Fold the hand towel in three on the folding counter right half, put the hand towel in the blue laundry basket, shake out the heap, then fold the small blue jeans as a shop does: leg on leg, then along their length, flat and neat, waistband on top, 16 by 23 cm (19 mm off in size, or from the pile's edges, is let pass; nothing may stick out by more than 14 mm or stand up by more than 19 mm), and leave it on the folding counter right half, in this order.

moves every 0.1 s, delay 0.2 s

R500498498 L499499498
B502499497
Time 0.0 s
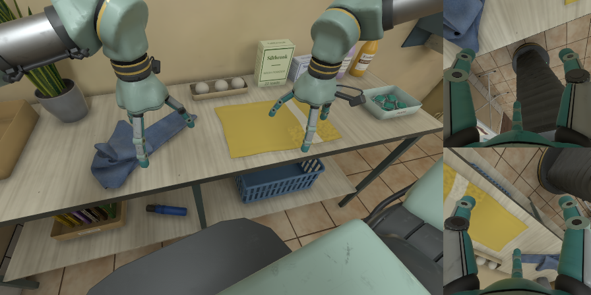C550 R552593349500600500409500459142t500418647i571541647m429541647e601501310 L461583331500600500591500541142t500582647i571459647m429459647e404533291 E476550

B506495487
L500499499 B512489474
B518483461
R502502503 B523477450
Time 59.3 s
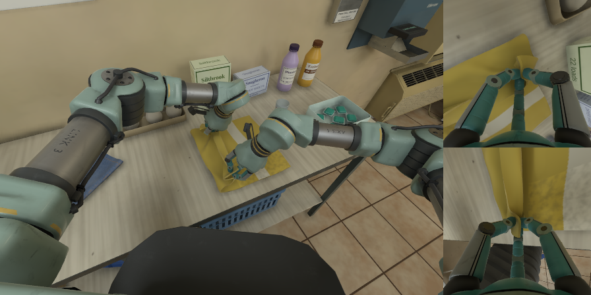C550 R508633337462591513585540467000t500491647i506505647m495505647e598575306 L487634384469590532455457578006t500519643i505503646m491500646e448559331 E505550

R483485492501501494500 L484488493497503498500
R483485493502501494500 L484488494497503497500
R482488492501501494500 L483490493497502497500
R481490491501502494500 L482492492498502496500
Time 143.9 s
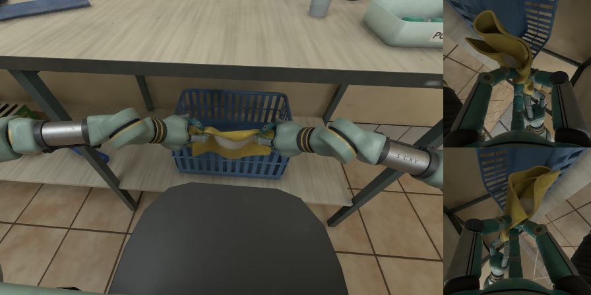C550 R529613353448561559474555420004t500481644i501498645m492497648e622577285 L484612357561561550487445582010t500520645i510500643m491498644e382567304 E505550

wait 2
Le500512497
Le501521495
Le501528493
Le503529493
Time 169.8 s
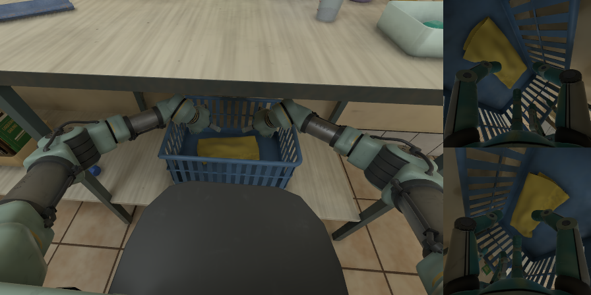C550 R532641395477579557485555418056t500464647i531518646m469518646e590587307 L486642398531579553498445583062t500539647i534481647m466480646e416586319 E505550

R501464496510499508500 L499464496509501490500
R501462496511499509500 L499462496510501490500
R501461496512498509500 L499462496510502489500
R501468497510498508500 L499468496508502491500
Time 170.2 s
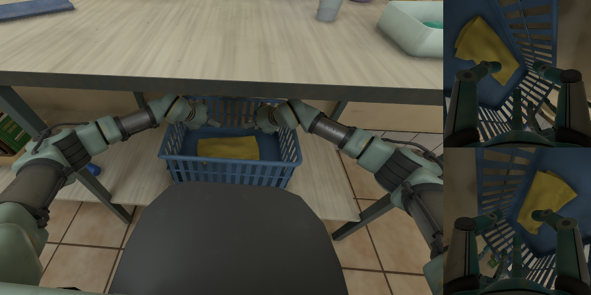C550 R532633394471572563482561423056t500464647i531518646m469518646e594587304 L485633398538572558494439579062t500539647i534481647m466480646e411586318 E505550

R500479497 L499479497505501494500
R500489499
R499495499501500501500 L500496499501500499500
hold
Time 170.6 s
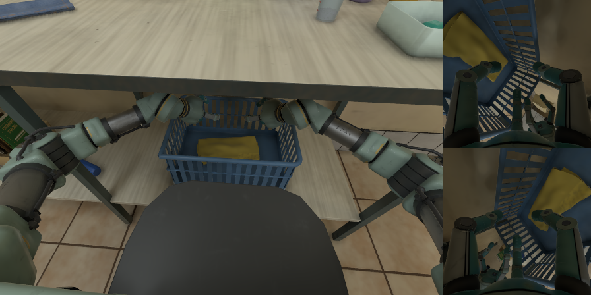C550 R532624394465563569478567429056t500464647i531518646m469518646e600588301 L485624397545563563489433574062t500539647i534481647m466480646e405586315 E505550

R500498499
B499500500
B490500500
B475500499
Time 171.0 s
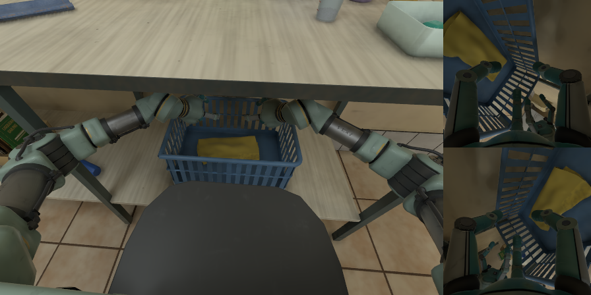C550 R532623393465562570478567429056t500464647i531518646m469518646e600588300 L485623397545562564489433574062t500539647i534481647m466480646e405587314 E505550

B460500499
B451500499
B449500499
B456500499
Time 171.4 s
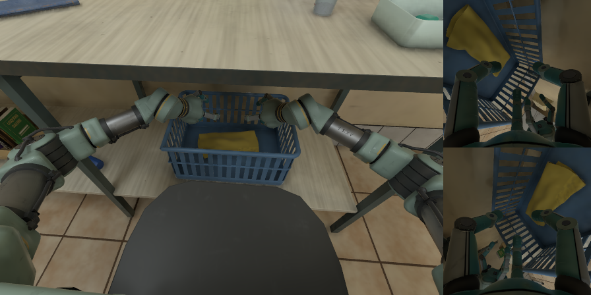C551 R532623393465562570478567429056t500464647i531518646m469518646e601587302 L485623396545562564489433574062t500539647i534481647m466480646e405586316 E505550

B470500499
B487500500
hold
hold
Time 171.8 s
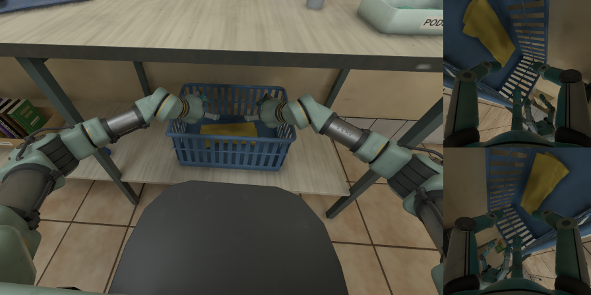C550 R532623394465562570478567429056t500464647i531518646m469518646e600588303 L485623398545562564489433573062t500539647i534481647m466480646e405587317 E505550

hold
hold
hold
hold
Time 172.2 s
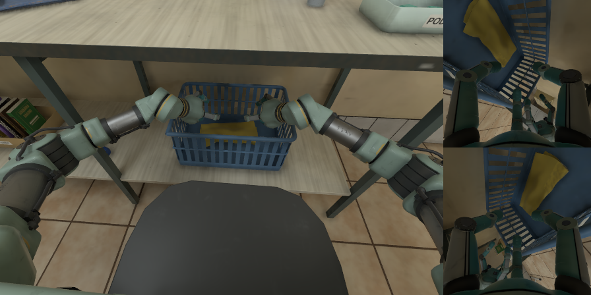C550 R532623393465562570478567429056t500464647i531518646m469518646e600588300 L485623397545562563489433574062t500539647i534481647m466480646e405587314 E505550

R500499497 L500499497
R500498485499499501500 L499498485499501499500
R501497472498499502500 L497497472497501498500
R502497461497498503500 L496497461496502498500
R502497456496498503500 L497497457496502498500
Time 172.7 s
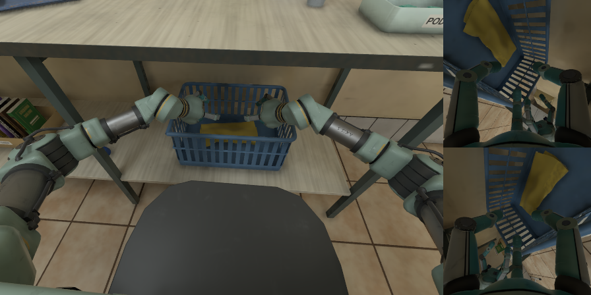C550 R532623392464562570478567429056t500464647i531518646m469518646e601588300 L485623396546562563489433574062t500539647i534481647m466480646e404587314 E505550

R502498455496498503500 L496497455496502498500
R502498455496497503500 L496498455496502497500
R501498455496497503500 L496497455496502497500
R502498455495497503500e520497481 L496498455495502498500e480498486
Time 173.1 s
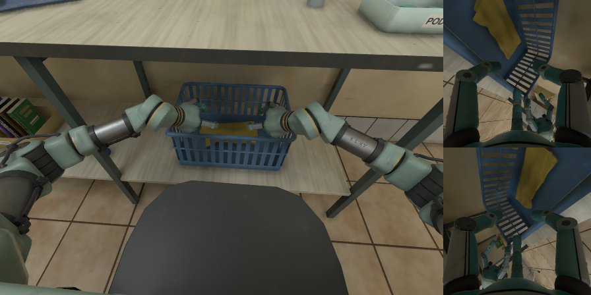C550 R532623380461564567477563426056t500464647i531518646m469518646e608589294 L484623384548564560489437577062t500539647i534481647m466480646e397588309 E505550

R502498456493498501500 L494497457493502500500
R504498457491498499500 L492498458491502502500
R504498458489498498500 L491498459489502503500
R505498459489498497500 L490498459489502504500
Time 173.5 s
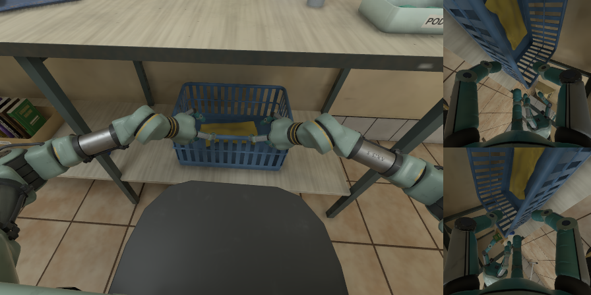C550 R533623366458566562478559422056t500464647i531518646m469518646e614589288 L483622369551566556489441580062t500539647i534481647m466480646e391588304 E505550

R505498459488498497500 L490498460489503504500
R504498459488498497500 L489498460489503505500
R504498459488498497500 L490499460488503505500
R504498459488497497500 L489498460488502506500
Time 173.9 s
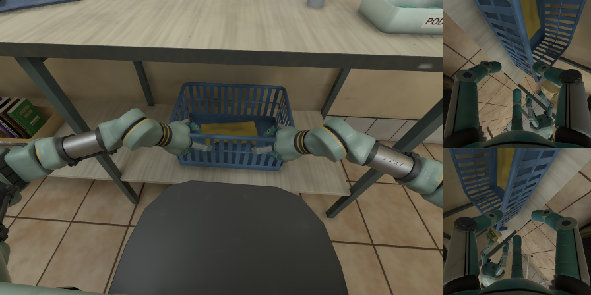C550 R534623352458574553480550416056t500464647i531518646m469518646e619585285 L480622356549573547492450586062t500539647i534481647m466480646e386584302 E505550

R506495461487498495500e507482501 L489495462488502508500
R507491463485498492500 L488491464487501510500
R508488464484499489500 L488488466486501513500
R508487465484499488500 L487487466486501514500e507473516
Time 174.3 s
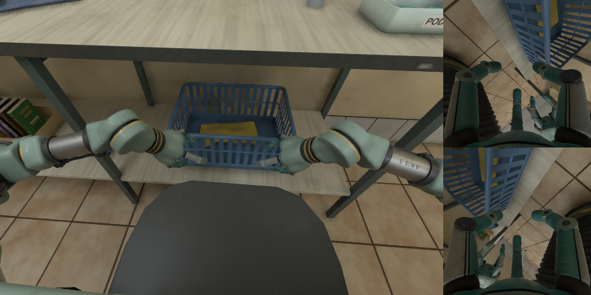C550 R536623339460581542484539409056t500464647i531518646m469518646e622581283 L476622344546582536498461592062t500539647i534481647m466480646e383580301 E505550

R508487465484499488500 L487487466485501514500
R508487465484499488500 L487487466485501514500
R508487464483499487500 L487487466485501514500
R508488466484499488500 L488488468487501514500
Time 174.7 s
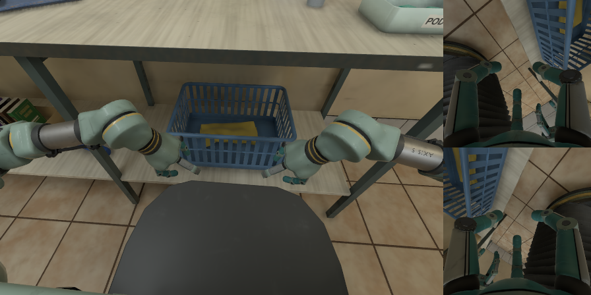C550 R539619328470591527489525404056t500464647i531518646m469518646e622573288 L472619332534592522503476597062t500539647i534481647m466480646e384573305 E505550

R506490476488499491500 L491490477490501511500
R503494486
hold
hold
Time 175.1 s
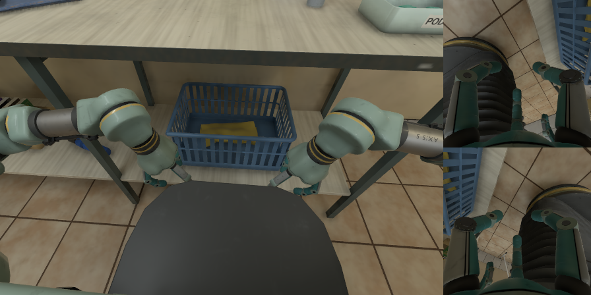C550 R541616317482598511492509401056t500464647i531518646m469518646e619566292 L468616322520598508506491599062t500539647i534481647m466480646e387566309 E505550

hold
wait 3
R499499500 L500500500
hold
hold
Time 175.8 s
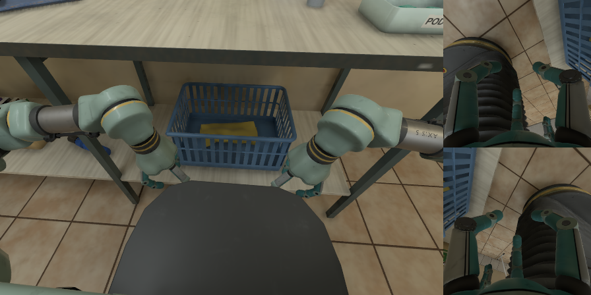C550 R542615315483598508492507401056t500464647i531518646m469518646e619565293 L467615321518598505507493600062t500539647i534481647m466480646e388565310 E505550

R500499500
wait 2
L500498499
R500496499 L501496499
R500493499e500494500 L501492499e500494500
R500488499e500489500 L501488499e500489500
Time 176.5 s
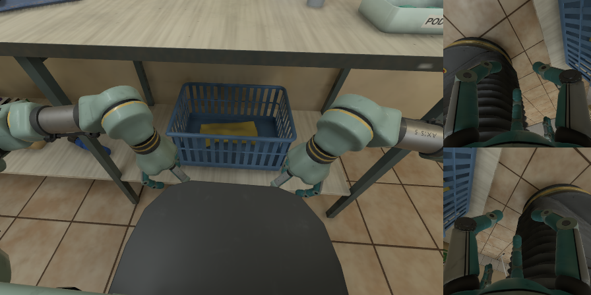C550 R541616316483598508492507401056t500464647i531518646m469518646e618565293 L467616321518598505507493600062t500539647i534481647m466480646e388565310 E505550

R500484499e500484500 L500484499e500484500
R500481499e500481500 L500481499e500481500
R500476499e500477500 L500476499e500478500
R500472500e500473500 L500471500e500473500
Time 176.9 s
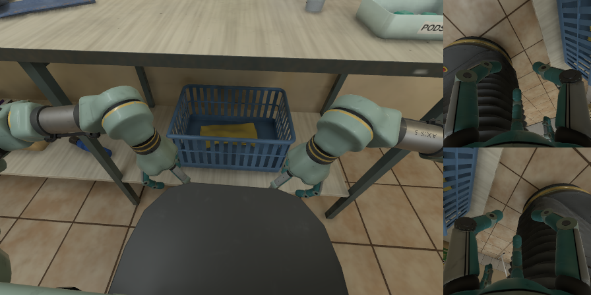C550 R541616316483598508492507401056t500464647i531518646m469518646e618566293 L467616321518598505507493600062t500539647i534481647m466480646e388566310 E505550

R500468499e500470500 L500468499e500470500
R500464499e500468501 L500464499e500467500
R500462499e500466501 L500462499e500466501
R500464499e500468501 L500464500e500468500
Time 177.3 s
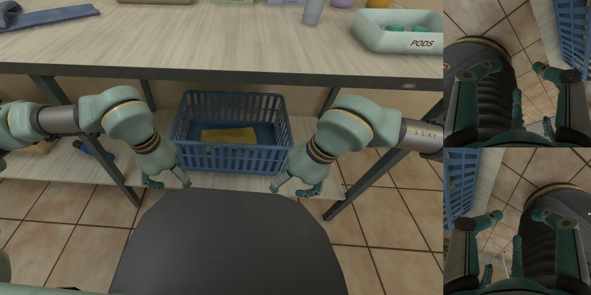C550 R541616316483598508492507401056t500464647i531518646m469518646e619567293 L467616321518598505507493600062t500539647i534481647m466480646e388567310 E505550

R500466499e500468501 L500466499e500469500
R500466500e500469501 L500467499e500469500
R500469500e500470500 L500469499e500470500
R500468500e500470500 L500468499e500469500
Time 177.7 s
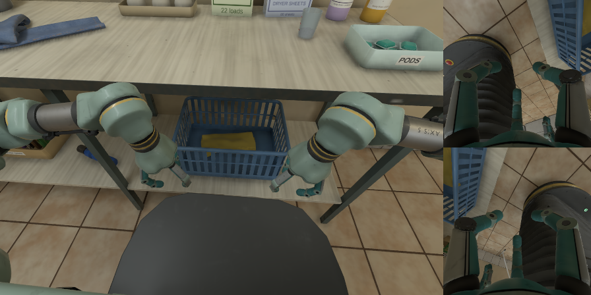C550 R542614315483598508492507401056t500464647i531518646m469518646e619566293 L467614321518598506507493600062t500539647i534481647m466480646e388566310 E505550

R500468499e500469500 L500468499e500469500
R500467499e500469500 L500467499e500469500
R500467499e500469500 L500467499e500469500
R500467499e500469500 L500467499e500469500
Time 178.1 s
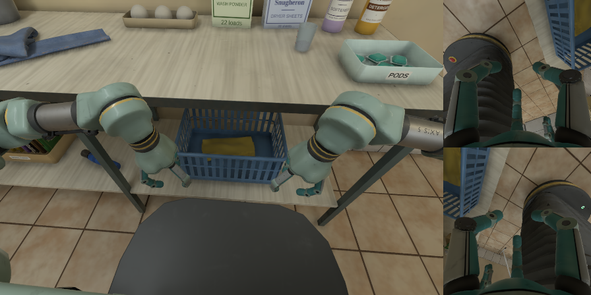C550 R542614316483598508492507401056t500464647i531518646m469518646e619566293 L467614321518598505507493600062t500539647i534481647m466480646e388565310 E505550

R500468499e500470500 L500469499e500470500
R500468499e500470500 L500469499e500470500
R500468499e500469500 L500468499e500470500
R500469499e500470500 L500469499e500470500
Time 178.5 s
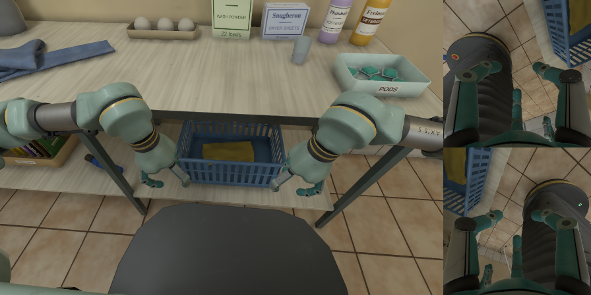C550 R542614316483598508492507401056t500464647i531518646m469518646e619566293 L467614321518598505507493600062t500539647i534481647m466480646e388565310 E505550

R500469499e500470500 L500468499e500470500
R500468499e500470501 L500468499e500470500
R500471499e500472500 L500471500e500472500
R500470499e500472501 L500471500e500472500
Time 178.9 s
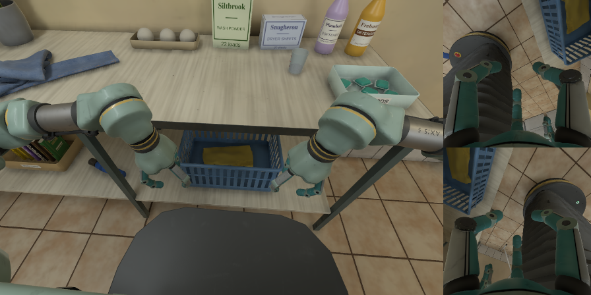C550 R542614315483598508492507401056t500464647i531518646m469518646e619566293 L467614321518598505507493600062t500539647i534481647m466480646e388566310 E505550

R500472499e499473500 L500472499e500473500
R500470499e499472501 L500470499e500472500
R499471499e499473500 L500471499e500473500
R499469499e499471501 L500469499e500471500
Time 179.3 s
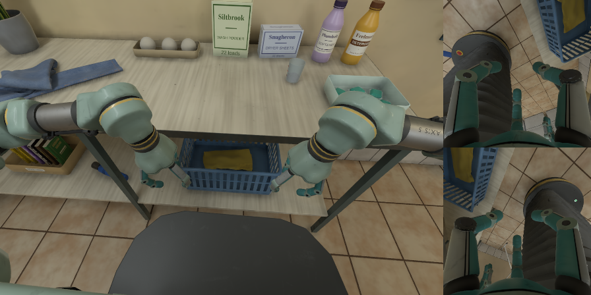C550 R542614315483598508492507401056t500464647i531518646m469518646e619565293 L467614321518598505507493600062t500539647i534481647m466480646e388565310 E505550

R500469499e500471500 L500469499e500471500
R500468499e500469500 L500468499e500469500
R500468499e500469500 L500468499e500469500
R500468499e500469500 L500468499e500469500
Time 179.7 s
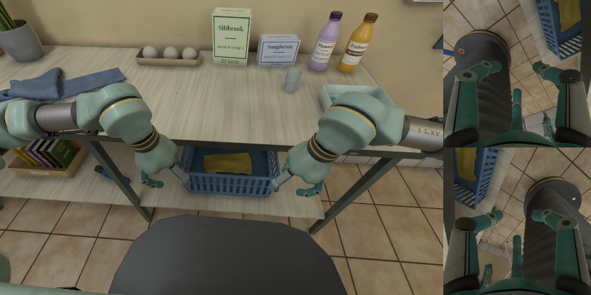C550 R541614315483598508492507401056t500464647i531518646m469518646e618566293 L467614321518598505507493600062t500539647i534481647m466480646e388566310 E505550

R500469499e500470500 L500468499e500470500
R500469499e500470500 L500468499e500470500
R500468499e500470500 L500468499e501470500
R500468499e500470500 L500468499e501470500
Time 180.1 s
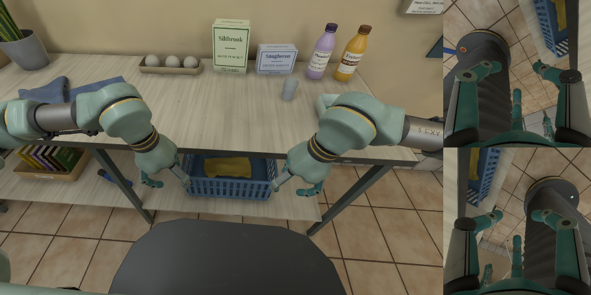C550 R541614315483598508492507401056t500464647i531518646m469518646e619566293 L467614321518598505507493600062t500539647i534481647m466480646e388565310 E505550

R500468499e500470500 L501469499e500470500
R500470499e500471500 L501471499e500471500
R500473499e500472500 L500473499e500472500
R500478499e500477500 L500477499e500476499
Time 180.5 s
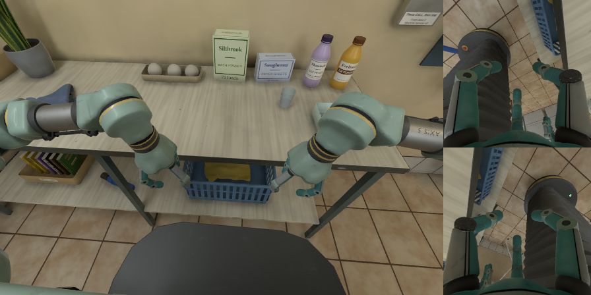C550 R541614315483598508492507401056t500464647i531518646m469518646e619566293 L467614321518598505507493600062t500539647i534481647m466480646e388566310 E505550

R500482499e500482500 L500481499e500482500
R500486499e500487500 L500486499e500487500
R500491499 L500491499
L500494499
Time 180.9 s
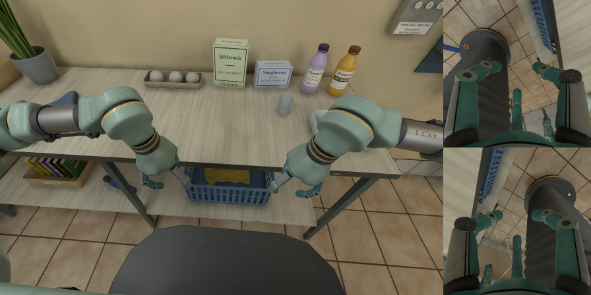C550 R541616315483598508492507401056t500464647i531518646m469518646e619566293 L467616321518598505507493600062t500539647i534481647m466480646e388566310 E505550

hold
hold
hold
hold
B500501500
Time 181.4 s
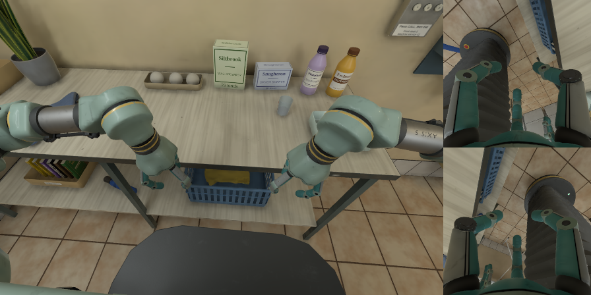C550 R542616315483598508492507401056t500464647i531518646m469518646e619565293 L467616321518598505507493600062t500539647i534481647m466480646e388565310 E505550

B501505500
B503512500
B505520500
B507527501
B509534501
